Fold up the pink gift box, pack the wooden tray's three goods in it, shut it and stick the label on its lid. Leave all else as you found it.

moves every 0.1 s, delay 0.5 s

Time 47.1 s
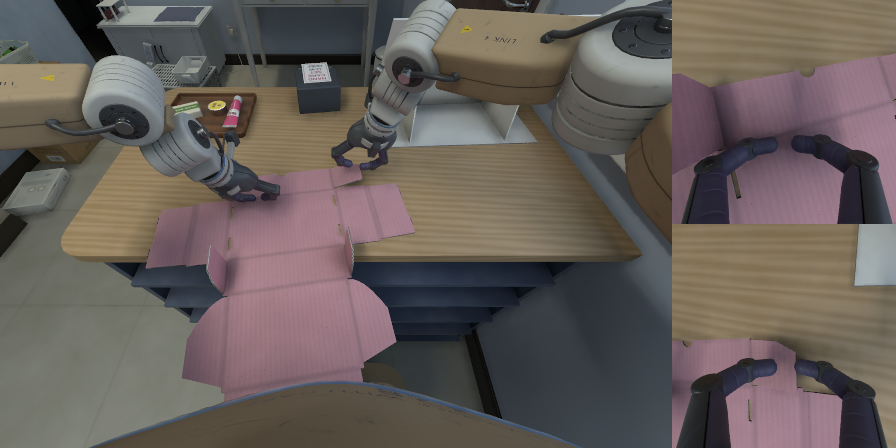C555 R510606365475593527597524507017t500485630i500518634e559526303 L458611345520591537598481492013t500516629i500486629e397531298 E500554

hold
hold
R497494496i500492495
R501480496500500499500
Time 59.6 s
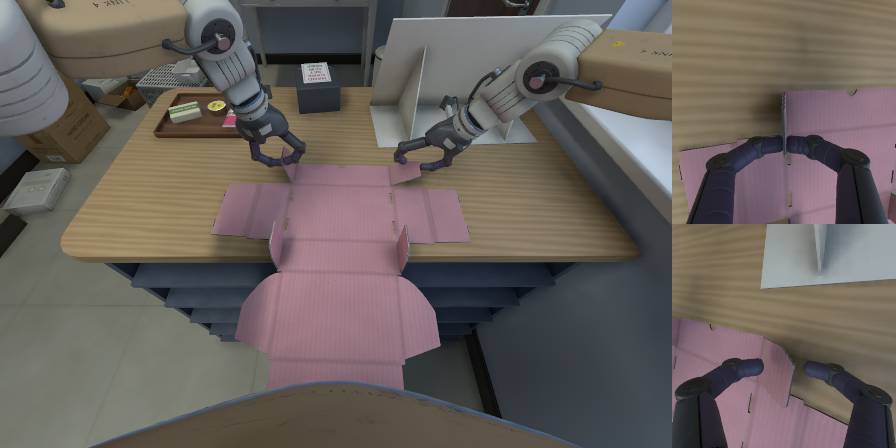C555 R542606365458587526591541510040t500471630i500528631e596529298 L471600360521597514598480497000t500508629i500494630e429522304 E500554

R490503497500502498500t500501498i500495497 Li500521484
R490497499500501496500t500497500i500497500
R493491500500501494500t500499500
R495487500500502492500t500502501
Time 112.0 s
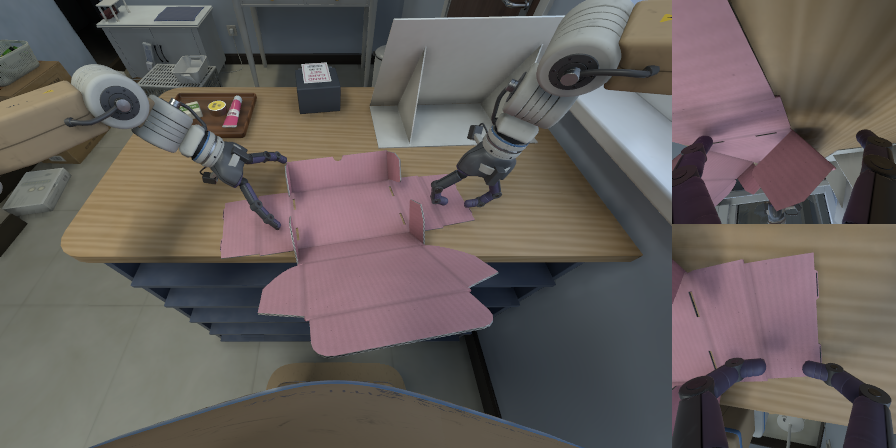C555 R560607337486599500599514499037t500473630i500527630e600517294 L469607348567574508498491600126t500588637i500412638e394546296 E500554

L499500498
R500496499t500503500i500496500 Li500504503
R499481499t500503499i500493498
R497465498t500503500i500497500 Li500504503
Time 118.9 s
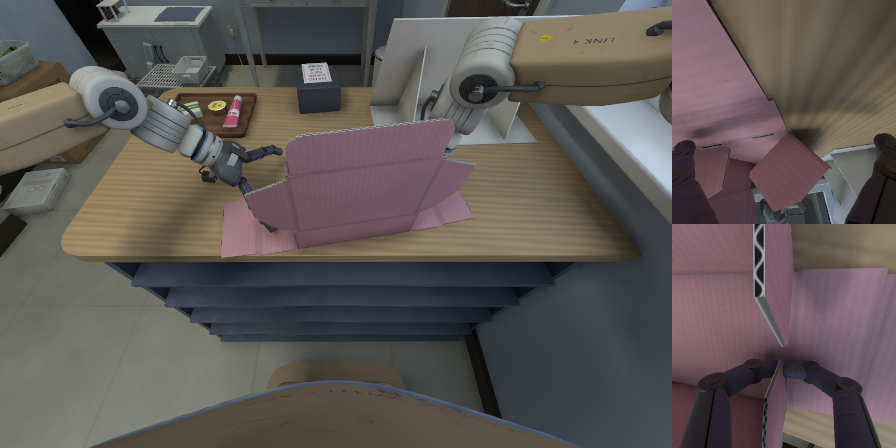C555 R532611338480598497597520516000t500491629i500504627e581522302 L469607350567573509498490599126t500601627i500399629e394546296 E500554

L495498480487492500500
L501497476487494501500
L510495470489497502500
L512495473492499502500
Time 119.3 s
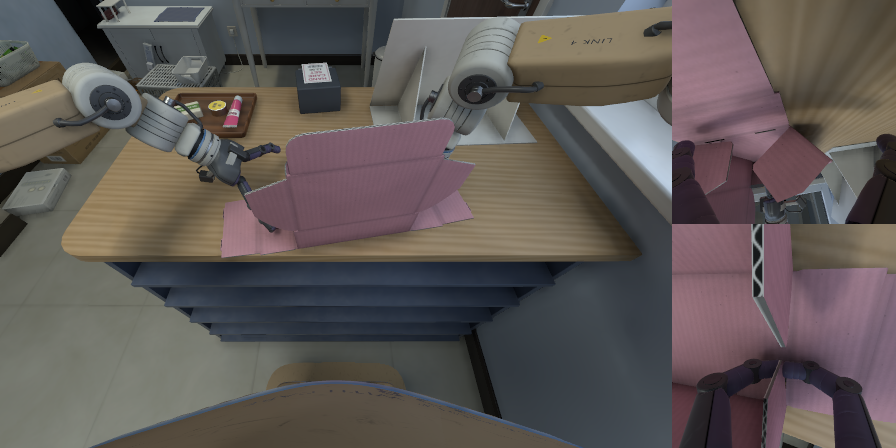C555 R532612339481598497597519516000t500491628i500504627e580522302 L468605348566574510495491599126t500602626i500398629e392545295 E500554

L508497485
L502499496499500500500
hold
hold
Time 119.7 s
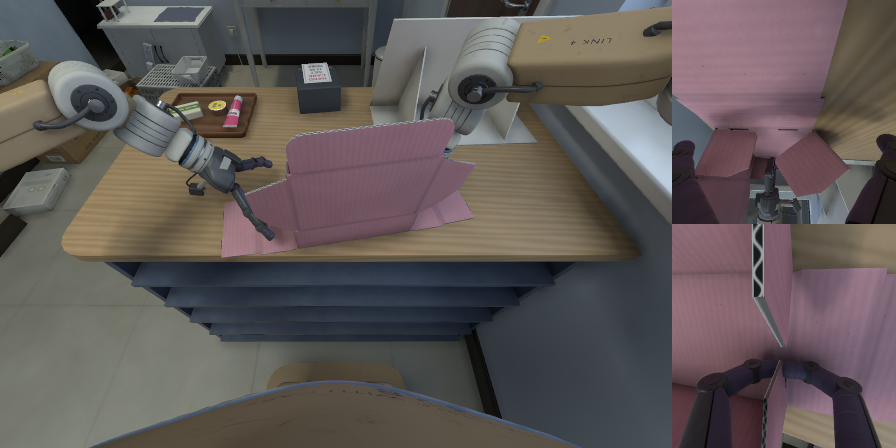C555 R532612339481598497597519516000t500491628i500504627e580522302 L468604339565576504484509598126t500602626i500398629e389546293 E500554

R500504499 L509502500499500497500
R500501499 L517505500499499495500
L519504501500499496500
L518501502502499497500
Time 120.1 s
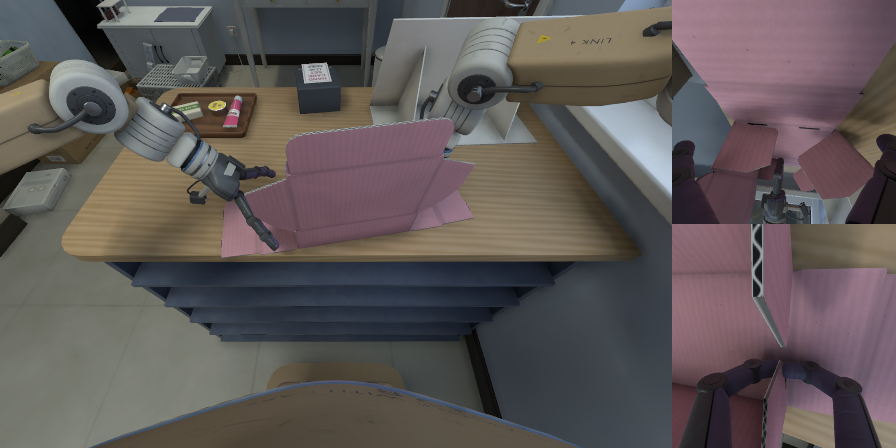C555 R532612339481598497597519516000t500491628i500504627e580522302 L470604333564577500483513598126t500602626i500398629e389546293 E500554

L517498503
L514498502502500499500
L509498501
hold
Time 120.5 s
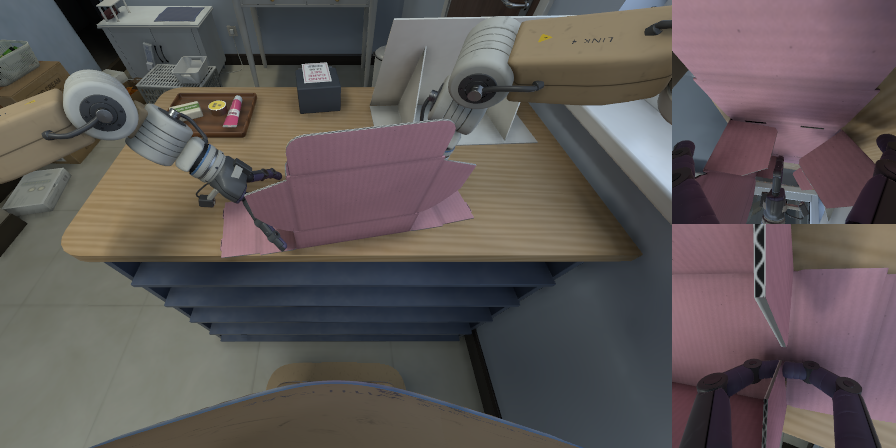C555 R532611338481598497597520516000t500491628i500504627e580522302 L474605333567574500483515597126t500602626i500398629e390548293 E500554

L503498499501500500500t500499500
hold
hold
hold
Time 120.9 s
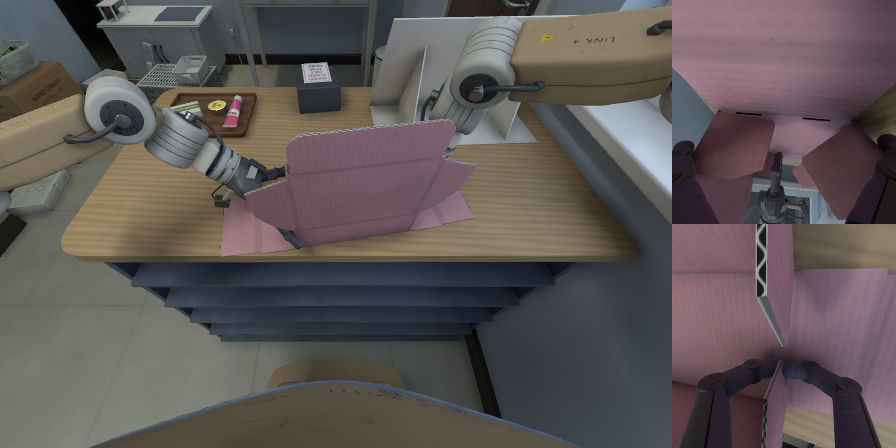C555 R532611338480598497597520516000t500491628i500504627e581522302 L480605335569572502483513598126t500602626i500398629e393550295 E500554

L503499498502500501500t500498502i500503502
L503498497503500501500t500493506i500511508
L503498497503500501500t500488509i500518513
L503499497t500486509i500520513
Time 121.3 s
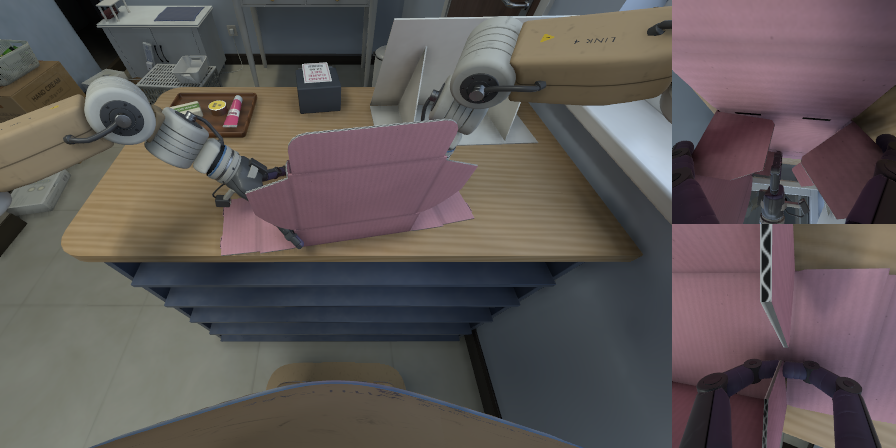C555 R532611338480598497597520516000t500491628i500504627e581522302 L481605335569572502483513598126t500601626i500398628e393550295 E500554

L503499497502500501500t500486508i500520511
L503499497503500501500
L503500496t500491505i500516508
L503500496502499501500t500487508i500520508
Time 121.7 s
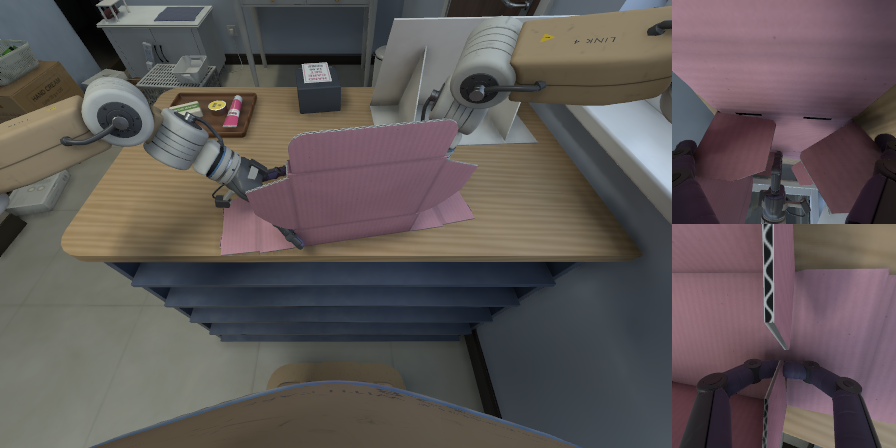C555 R533611338480598497597520516000t500491628i500504627e581522302 L481605335569572504483511598126t500599628i500401631e393550294 E500554

L503500496503499501500i500518507
L504501496503500501500
L504502497503500501500t500490506i500515506
L505502497503500501500t500489506
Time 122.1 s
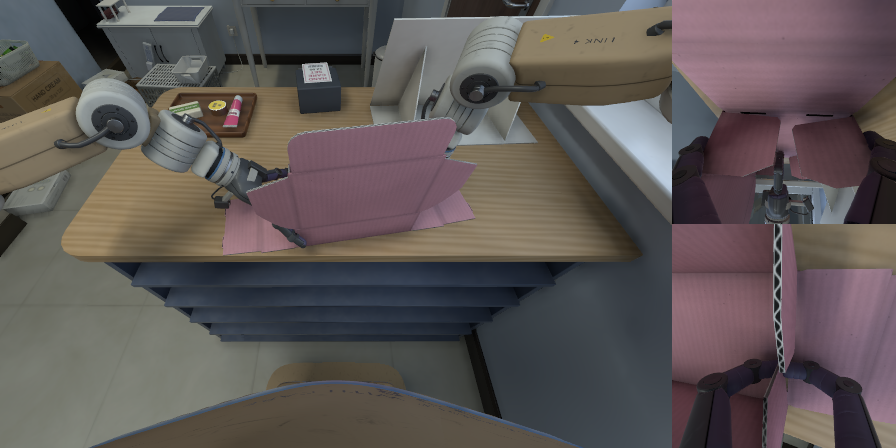C555 R533611339480598497597520516000t500491629i500504627e581522302 L481604334569573506483508598126t500590634i500411637e392550294 E500554

L505502497
L505502498502500501500i500514506
L505502498
L505502498502501500500
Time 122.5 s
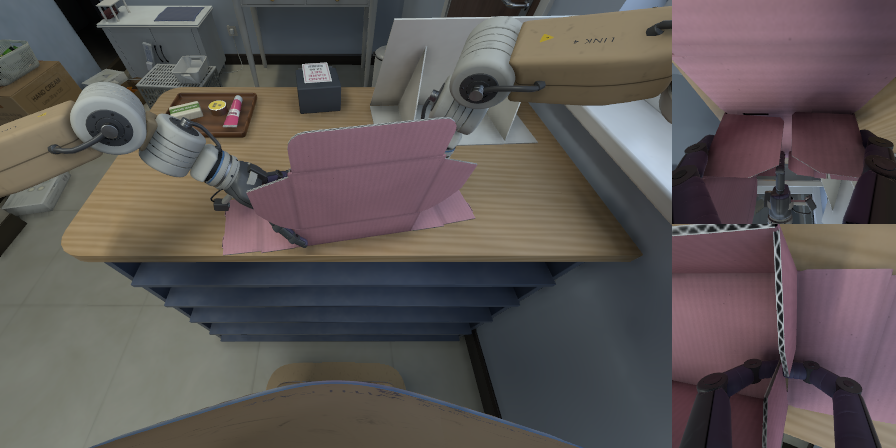C555 R533611339481598497597520516000t500491629i500504627e581522302 L481605333568573509483504598126t500586637i500418640e391551293 E500554

hold
hold
R497501497500501501500 L502502499501502501500
R495500495500503501500 L499502500501504501500
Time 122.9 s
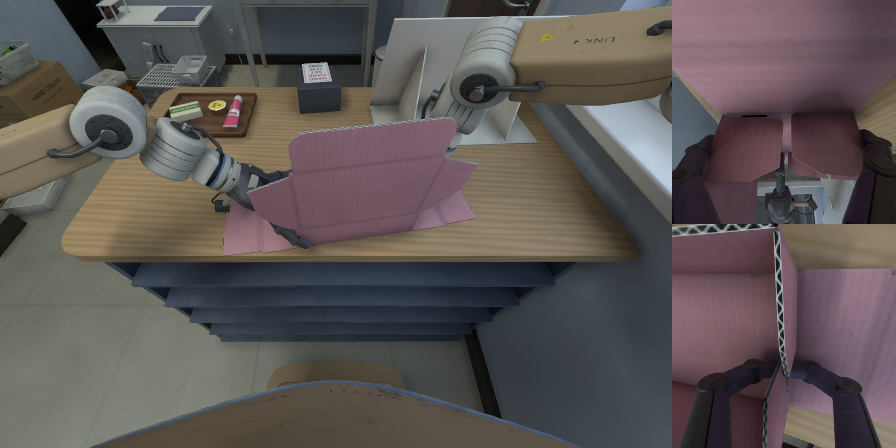C555 R533611339481598497597520516000t500491629i500504627e581522302 L481605333567573511482501598126t500586638i500419640e390551293 E500554

R492500492500505501500 L494502501500506501500
R490500490500507502500 L490502502500507500500
R489500489500508502500 L488501503500508500500
R489500489500508501500 L488501503500508501500
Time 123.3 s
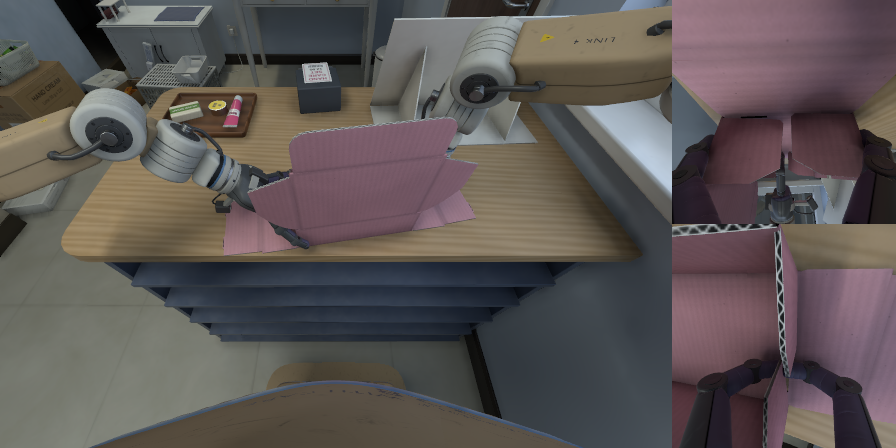C555 R533611339481598497597520516000t500491629i500504627e581522302 L481605333568573512482500598126t500586638i500419640e390551293 E500554

R490500491500506500500 L490501503500507501500t500488506i500515506
R492500493500505501500 L492501502500505500500
R495500494 L495501500500504500500
R497500496500502501500 L498501499
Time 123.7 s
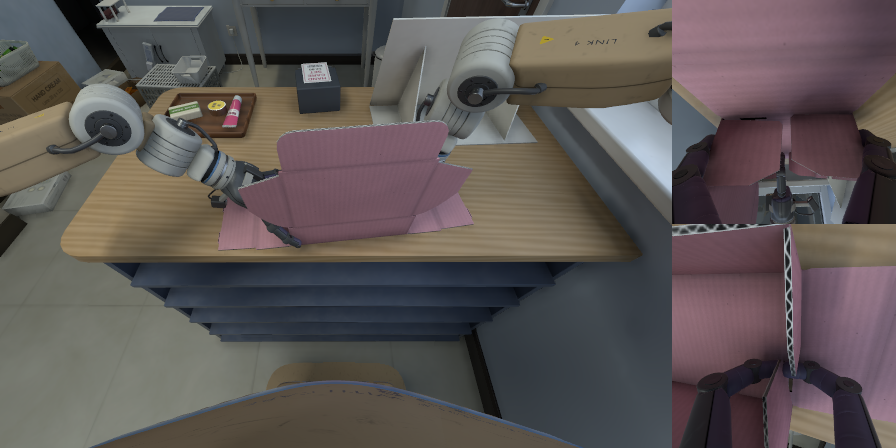C555 R529611336480598498598520508000t500491629i500504628e581522302 L478605334568573507490500599126t500586638i500419640e390550293 E500554

hold
L499501498
Li500516506
hold
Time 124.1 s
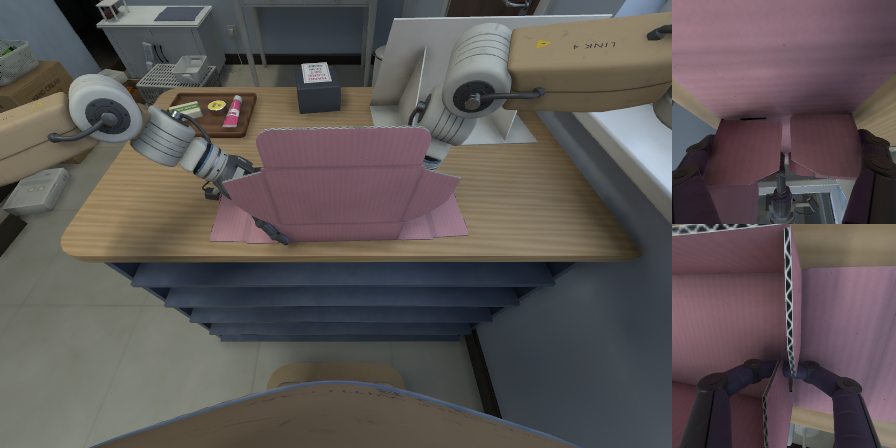C555 R526611333480598500598520500000t500491629i500504628e581522302 L474605336569573502498499600126t500585638i500419640e390548293 E500554

Rt500509495i500486492
Rt500503498i500495497
R499499498t500499500i500501500
R499497498t500497500i500503500
R500496498t500495500i500505500 Lt500489505i500517507
R501493499t500484501i500519501
R501491499t500485500i500523501
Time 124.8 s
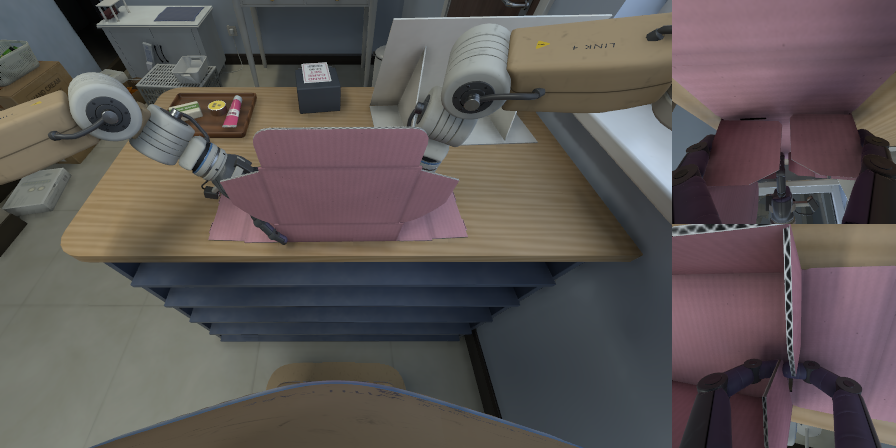C555 R525611333480598500598520499000t500491629i500504628e580523302 L474605336568573501499499600126t500585639i500419640e390548294 E500554

R501493498t500489500i500523500
R501496498t500497499i500509500 Lt500483509i500520509
Ri500500501 Lt500486508i500515508
Ri500496501 Lt500489507i500512507
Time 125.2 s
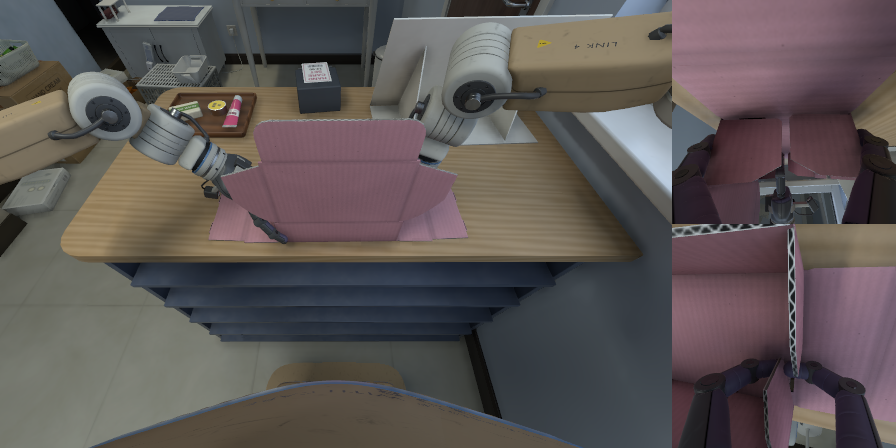C555 R525611333479598500598521499004t500487630i500508629e581522302 L474605336569573501499499600126t500585639i500420641e390548293 E500554

Ri500496501 Lt500485507i500520508
Lt500479508i500529509
Li500530509
R502499499 Lt500479508
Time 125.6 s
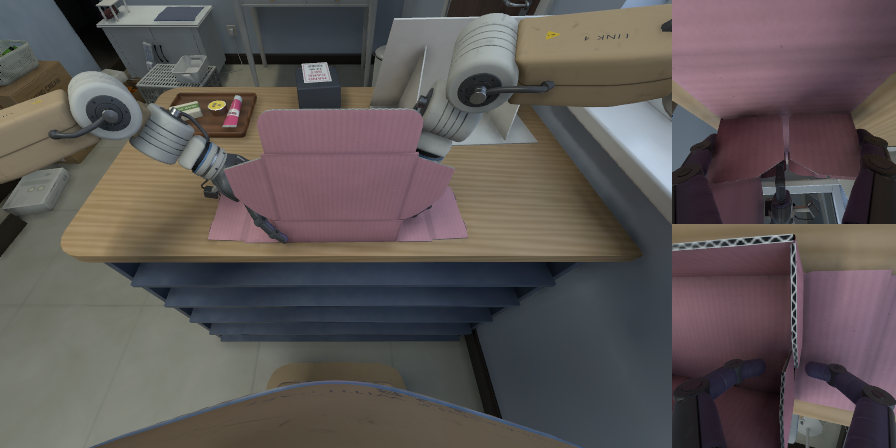C555 R525609332479598500598521499041t500473630i500531630e581521301 L474605336569573501500499600126t500584640i500421642e391548294 E500554

Li500530509
hold
hold
R501478499
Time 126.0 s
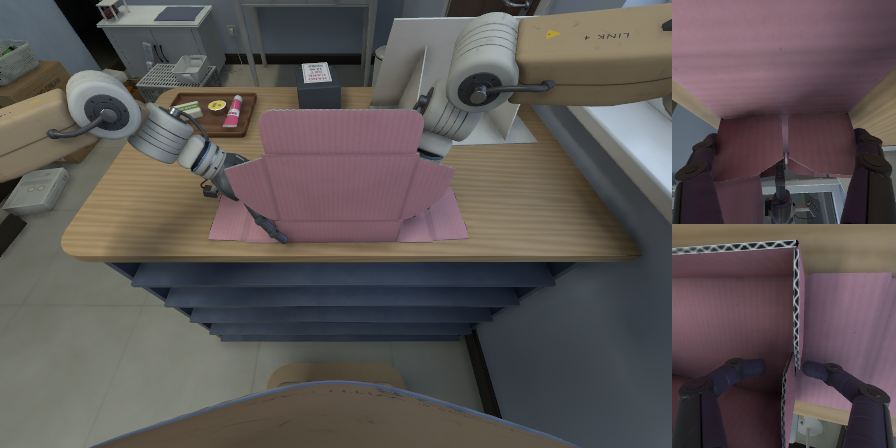C555 R525608333479598500598521499036t500473630i500526631e582521301 L474605336569573501499499600126t500583641i500420643e391548293 E500554

R501457499500499501500
R503455498502496505500
R506464497504493509500
R509473497504491512500
R509479498505490513500
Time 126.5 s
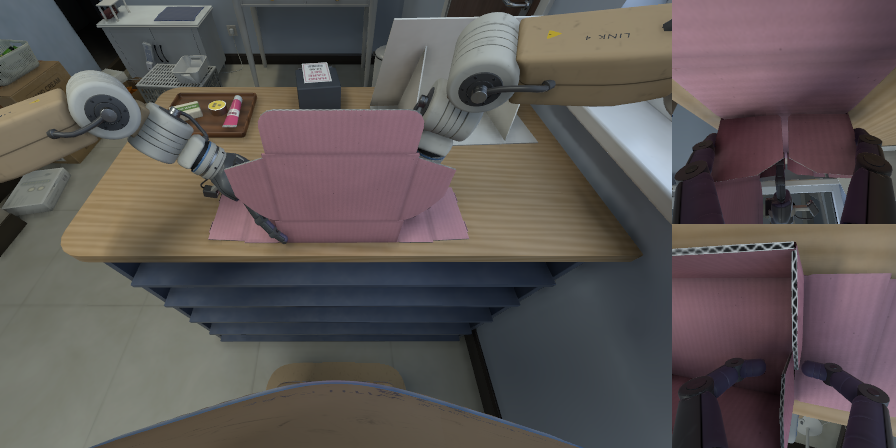C555 R525608333479598500598521499036t500473630i500526631e582521301 L474605336569573501499499600126t500583641i500420643e391548293 E500554

R509482498505489514500
R509483497505489514500
R509483497505489514500
R509483498505489514500
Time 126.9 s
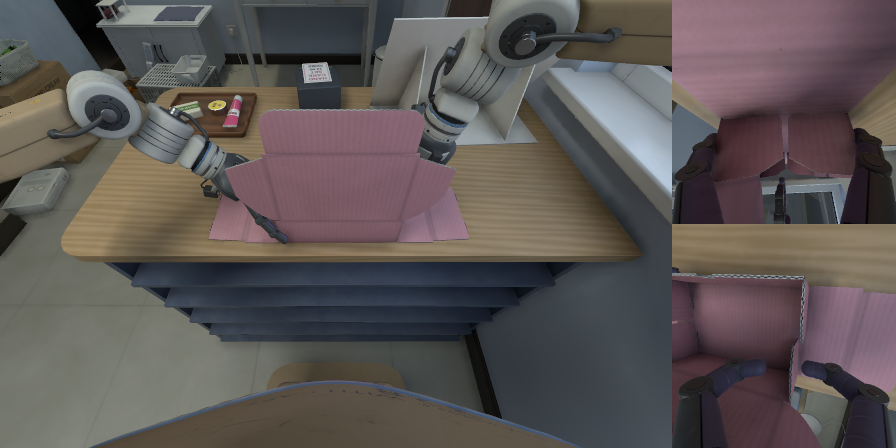C555 R527592332473596502596527505036t500473630i500526631e589513297 L474605336569573501499499600126t500583641i500420643e391548294 E500554

R508483498505489514500
R508483498505489514500
R508483498505489514500
R508482498505489514500
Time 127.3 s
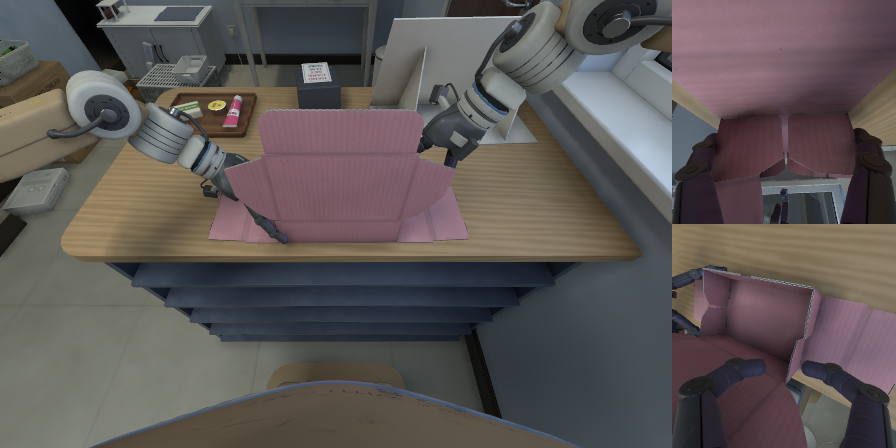C555 R529584332454589504587544522036t500473630i500526631e603514292 L474605336569573501499499600126t500583641i500420643e390548294 E500554

R508482498505490514500
R507482495505490513500
R505480483503492510500
R501480471502495507500
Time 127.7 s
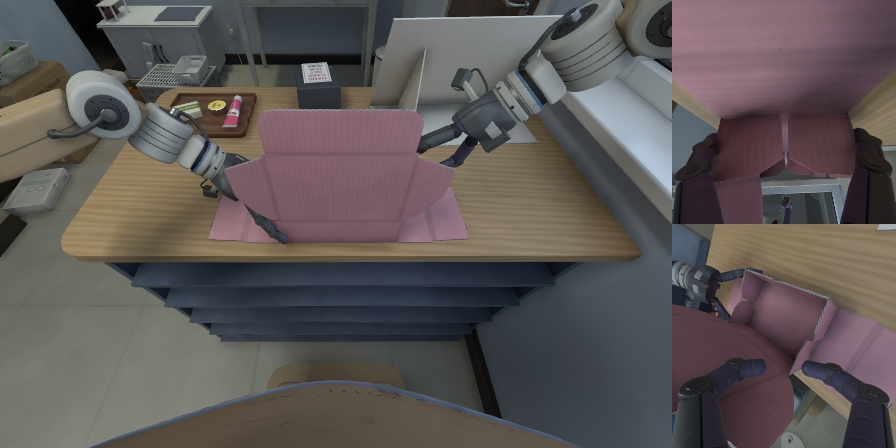C555 R532576331437577501572558539036t500473630i500526631e613517286 L474605336569573501499499600126t500583641i500420643e390548294 E500554

R497493471501497504500
R494508479
R494518490 Lt500481508i500531509
R494519496
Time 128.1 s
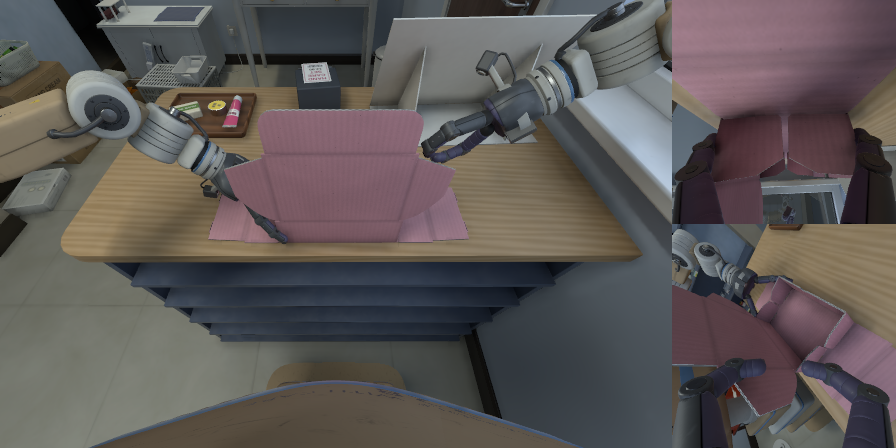C555 R535569330423563496552567554036t500473630i500526631e619521282 L474605336569573501499499600126t500583641i500420643e390548294 E500554

R496512498
hold
hold
hold
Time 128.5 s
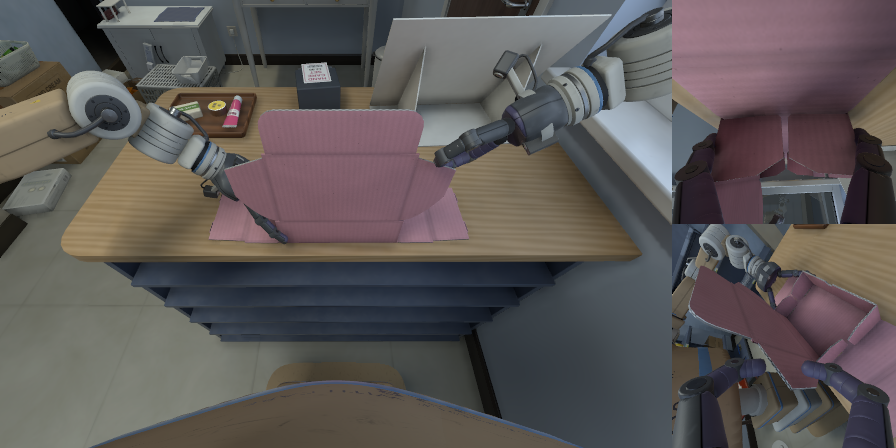C555 R534566320419558493544569558036t500473630i500526631e625524276 L474605336569573501500499600126t500583641i500420643e390548294 E500554

hold
hold
hold
R499499500
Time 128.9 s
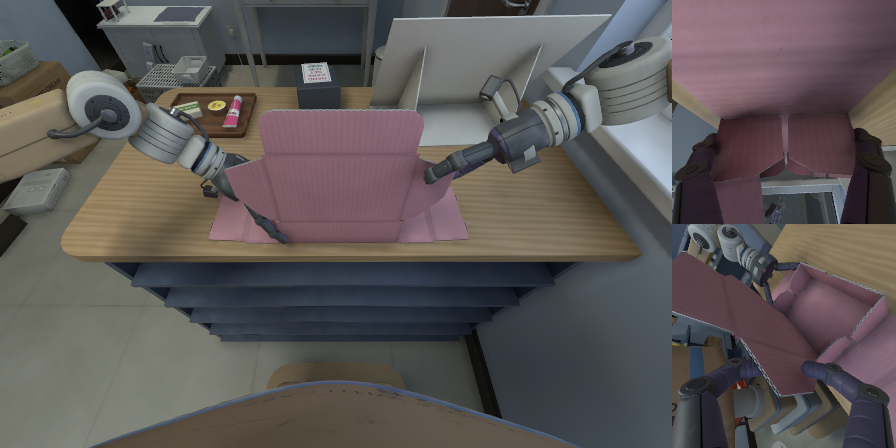C555 R533572319419558493544569558036t500473630i500526631e624526277 L474605336569573501499499600126t500583641i500420643e390548294 E500554

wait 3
R501498498494513494500
R501498497488525488500e503488494
R501498494485527488500
R500498491485523491500
R498498491485520493500
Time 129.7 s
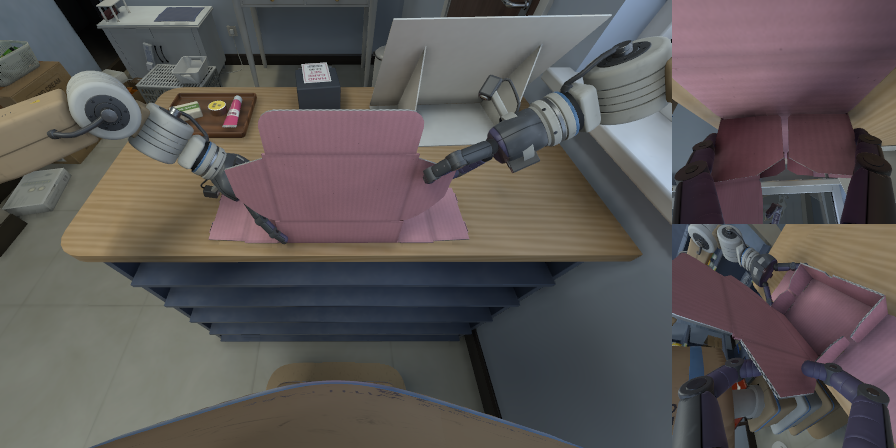C555 R532572320419558493544569557036t500473630i500526631e624526277 L474605336569573501500499600126t500583641i500420643e390548294 E500554

R497499491485518496500 Lt500481507i500532509
R496499491485517498500
R496499490485516499500t500500501i500499499
R495499492487514501500
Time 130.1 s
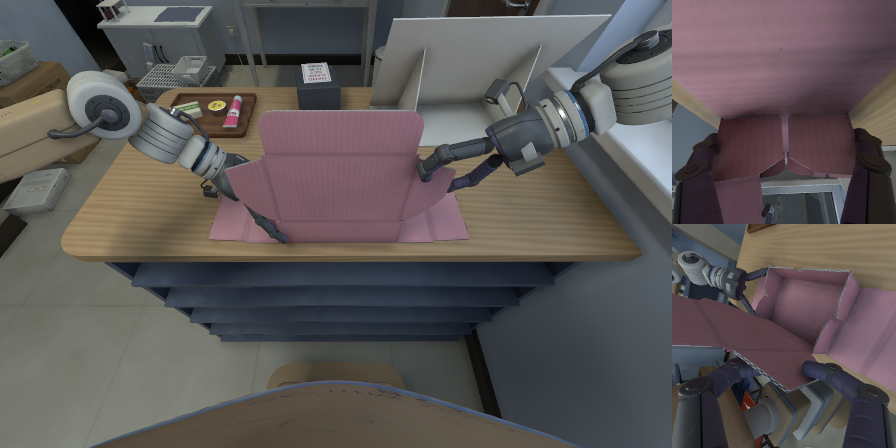C555 R533572319428569506568569527036t500473630i500526631e625523275 L474605336569573501500499600126t500584641i500420643e390548294 E500554

R495499493488513502500
R495498494490511502500
R496498496493508502500
R497499498496505502500
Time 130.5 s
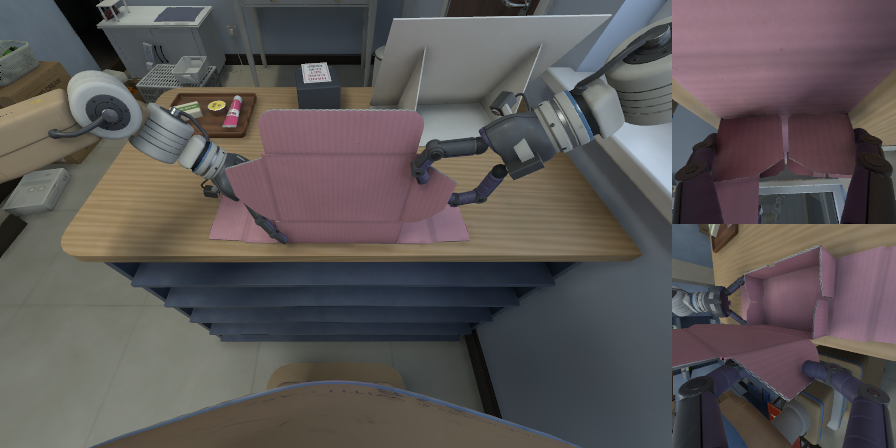C555 R532572315433574509574567493037t500473629i500527631e624520276 L474605336569573500500499600126t500583641i500420643e390548294 E500554

R499499499499501501500
R502499502508490498500i500498500
R506499505518479496500
R507499508525472499500e503499497
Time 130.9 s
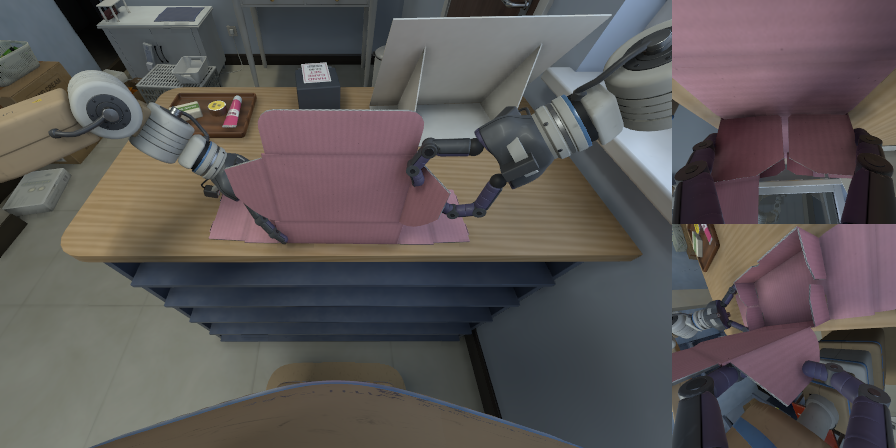C555 R530572313433574509569566470037t500473630i500527631e624521276 L474605336569573500501499600126t500583641i500420643e390548294 E500554

R507499509528469504500
R509499508525470508500
R512499506520473509500i500501500
R521499502513481508500
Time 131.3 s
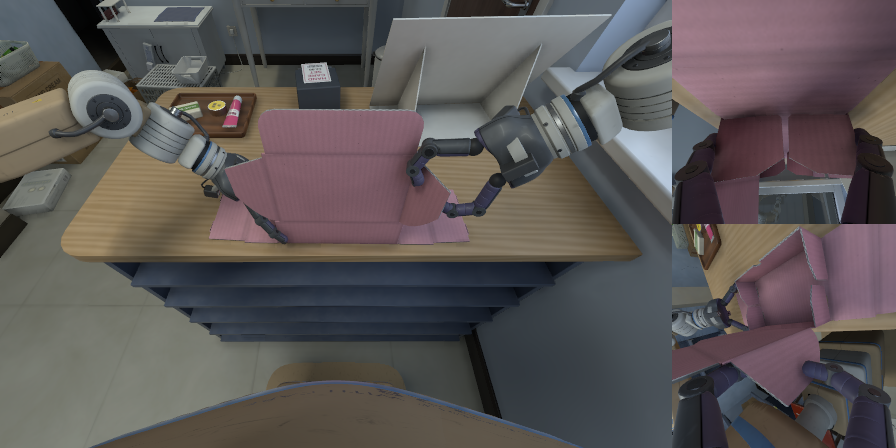C555 R531572314433574508571567479037t500473630i500526630e624521276 L474605336569573500501499600126t500583641i500421643e390548294 E500554

R529500498507489505500t500500499
R533505500501497498500
R531512505497505491500
R522516512494511483500
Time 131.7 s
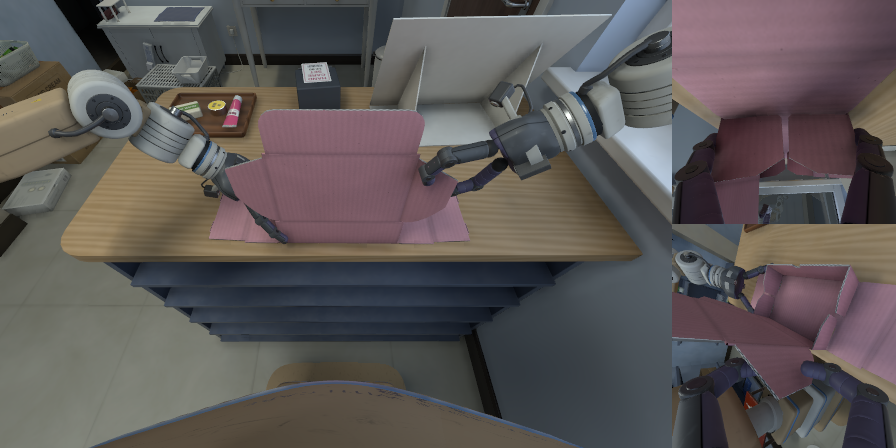C555 R534571317426567504564569535035t500473631i500525630e626523274 L474605336569573500500499600126t500583641i500421643e391548294 E500554

R513518518492514478500
R509519522491515476500e471477531
R508518522492515476500
R508518522492516475500
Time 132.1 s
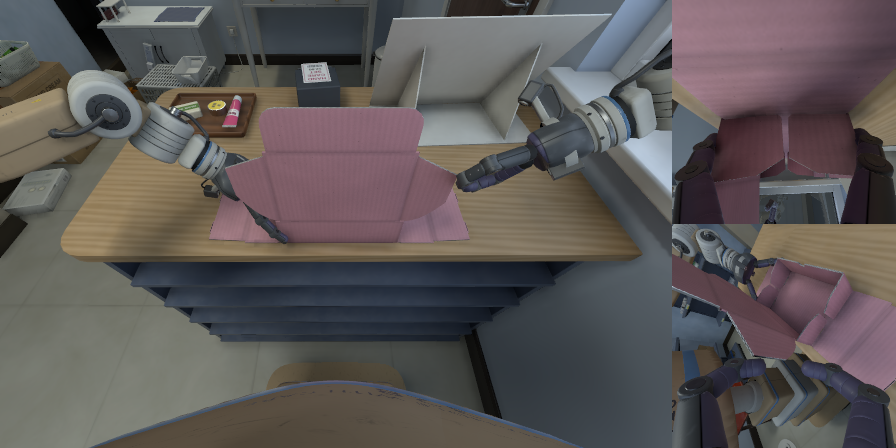C555 R546573318424565500557567548036t500473630i500526630e630525269 L474605336568573500500499600126t500583641i500421643e390548294 E500554

R508520521492516476500
R509526519494514478500
R509533515495511481500
R508538508497506487500
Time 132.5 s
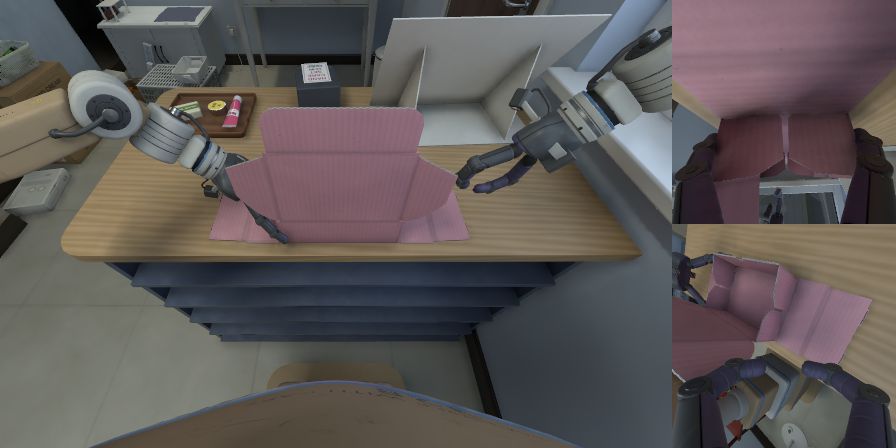C555 R554582326447585503582550526036t500473630i500526630e624520276 L474605336569573500500499600126t500583641i500421643e390548294 E500554

R506538502500502493500
R503525499
R501508498
hold
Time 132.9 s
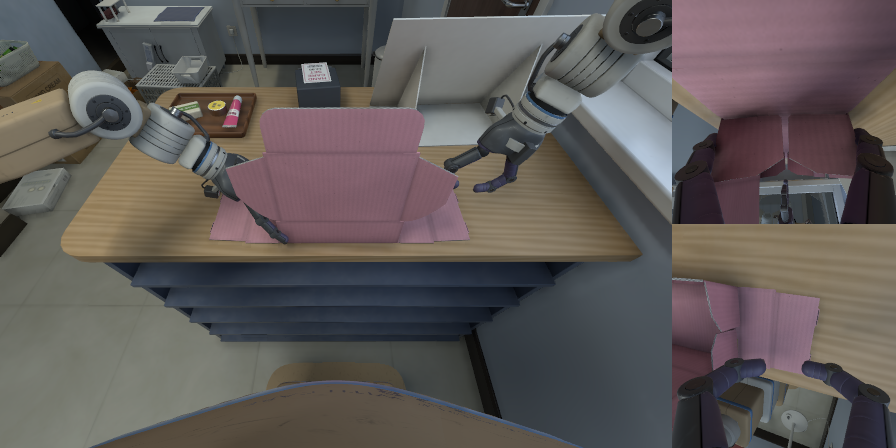C555 R559593335477597501597523503036t500473630i500526630e608514289 L474605336569573501500499600126t500583641i500421643e391548294 E500554

hold
R501504499
R503509498
R503510498
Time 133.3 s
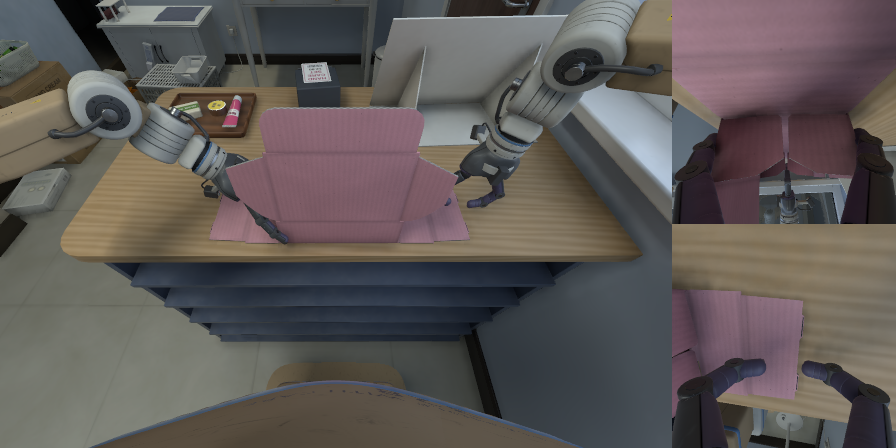C555 R561606336486599500599514499036t500473630i500526630e601520294 L474605336569573501500499600126t500583641i500421643e390548294 E500554

R501509498 Lt500482507i500533509
R500507499
R499504499
R497501499
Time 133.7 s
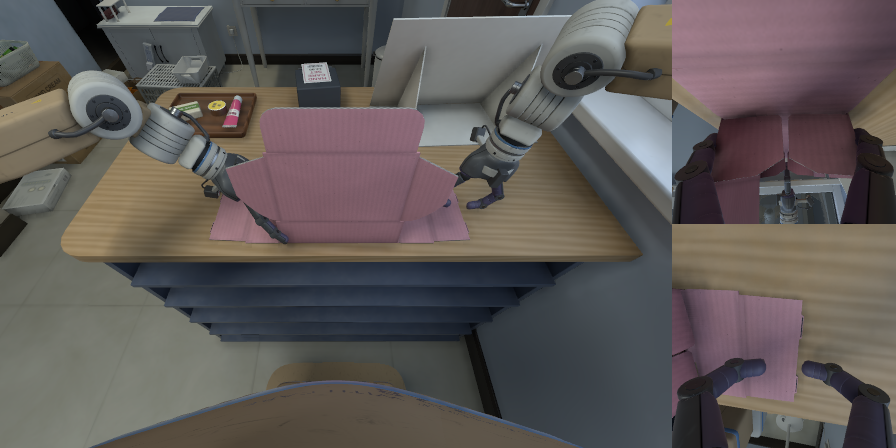C555 R562608336486599500599514499036t500473630i500526630e602520294 L474605336569573501500499600126t500583641i500421643e390548294 E500554

R494500499
R491500499
R490500499i500500502
R493497499
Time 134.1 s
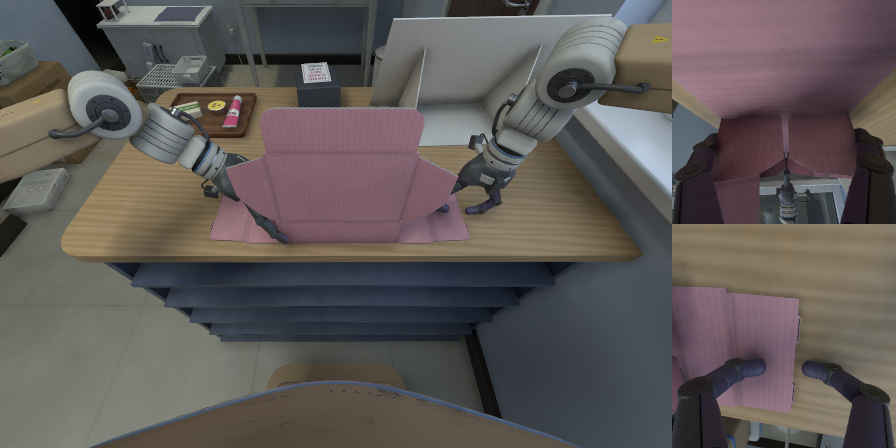C555 R562612336486599500599514499036t500473630i500526630e602523294 L474605336569573501500499600126t500584641i500421643e390548294 E500554

R495494499
R496490499
R496486498
R494482498i500495499
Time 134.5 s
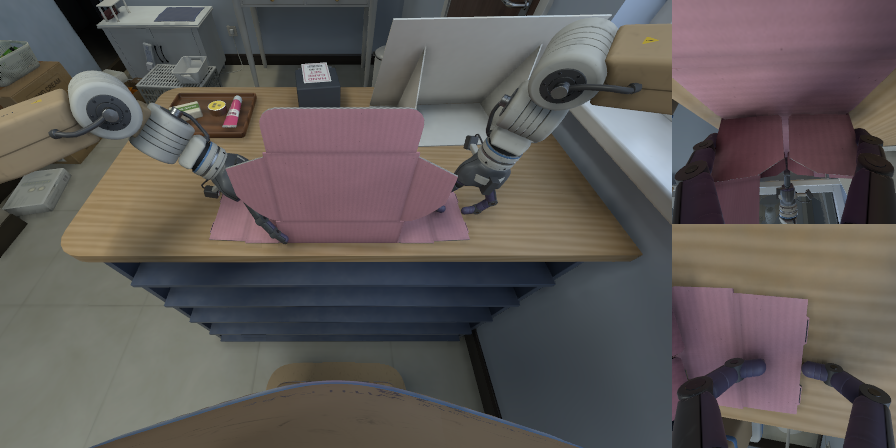C555 R560612336486599500599514499036t500473630i500526629e601523295 L474605336569573500500499600126t500584641i500421643e390548294 E500554

R491479499
R486478499500500502500i500493498
R482478499500500504500i500491497
R479481498500500505500i500488496
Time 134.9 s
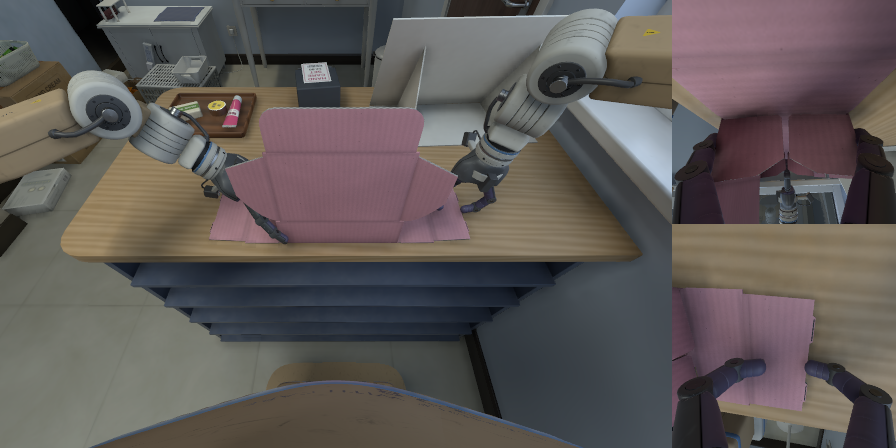C555 R558609336486599500599514499040t500473630i500530632e600522295 L474605336569573500500499600126t500584641i500421643e390548294 E500554

R478484498500500506500i500487496
R486485498500499507500i500486496
R500488499499499508500i500487498
R519499499500500508500i500497500
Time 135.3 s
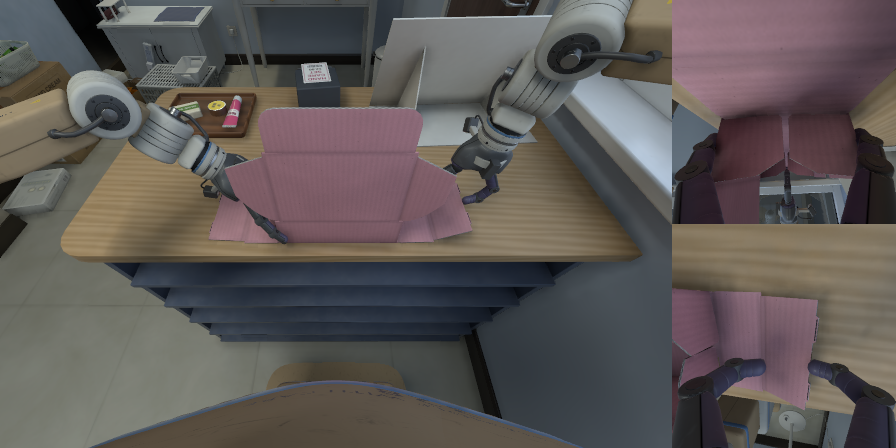C555 R555601336485599501599515499044t500473630i500533633e599518295 L474605336568573500500499600126t500584641i500421643e390548294 E500554

R532513499500500507500i500504502
R531525498500500506500i500506502
R523531499500500505500i500505501
R510527499500500503500
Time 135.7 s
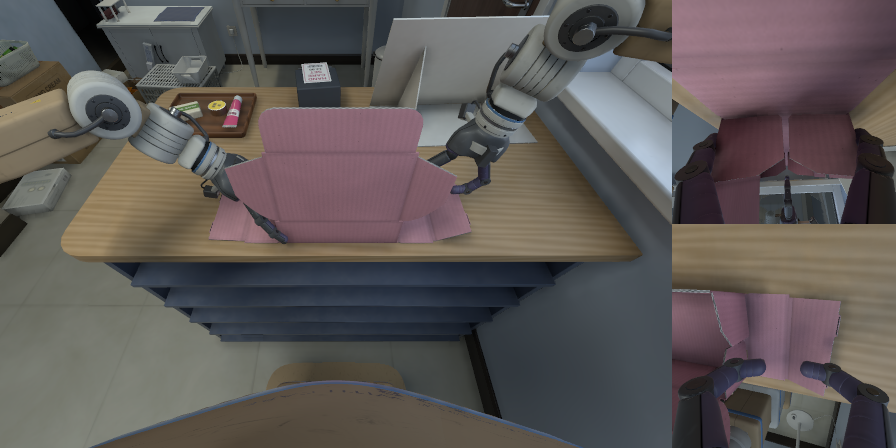C555 R549594336477597500597523500033t500473630i500522629e599515294 L474605336569573500500499600126t500584641i500421643e391548294 E500554

R501520499
R498509499
hold
hold
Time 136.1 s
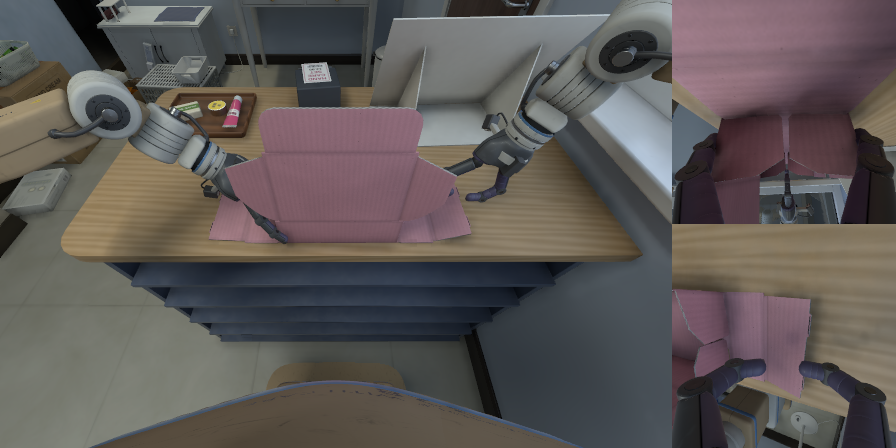C555 R560601336468595500595532499034t500473630i500524630e609521290 L474605336568573500500499600126t500584641i500421643e390548294 E500554

R486498499
R472497499e486496510
R468492499
R470486499
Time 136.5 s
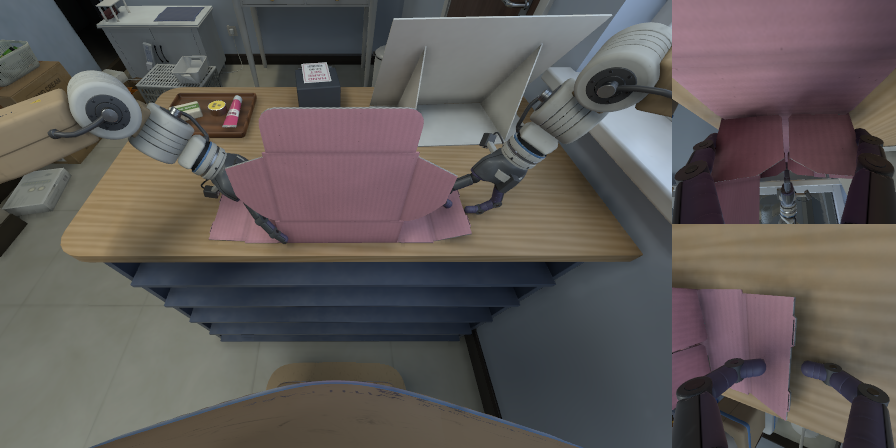C555 R561609336466594500594534499036t500473630i500525630e611526290 L474605336569573500500499600126t500584641i500421643e390548294 E500554

R475479499
R479473499
R481472499i500499500
R479473498
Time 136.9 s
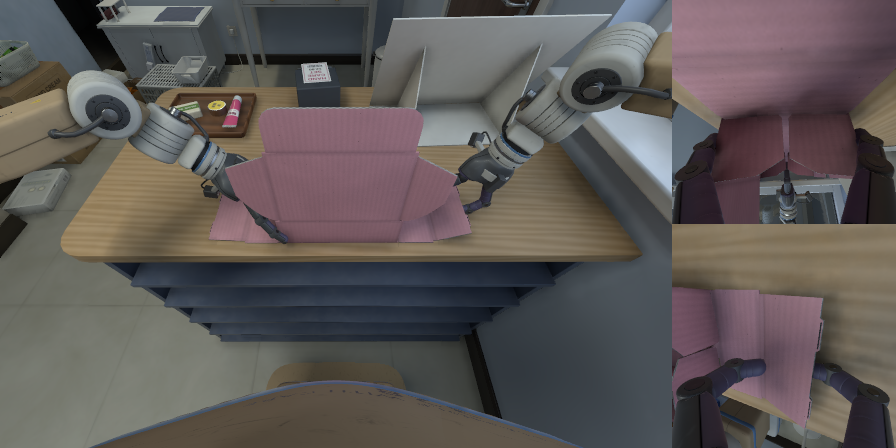C555 R554608336466594500594534499036t500473630i500526630e608526291 L474605336569573500500499600126t500584641i500421643e390548294 E500554

R476474498i500497500
R473477499i500496500
R471482499i500496499
R470486499i500496499
